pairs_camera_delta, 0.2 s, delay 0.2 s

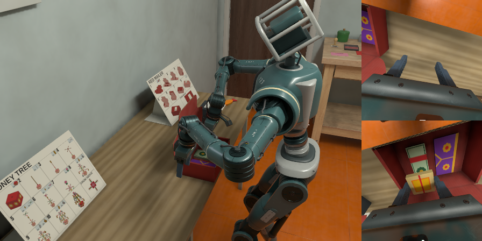R 131 84 1595, -16 82 55, -38 47 -80, 59. L 10 187 1289, -10 84 54, -38 47 -80, 73. Base. Camera 1763, -3 -87 -49

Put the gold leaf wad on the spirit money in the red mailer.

R: position x=+2 y=+56 z=+32 rotation rx=-0.1 ry=-0.1 rz=+0.0 grip=-5 | L: position x=+0 y=+0 z=+0 | base forward=+0 left=+0 turn_left=+0.0
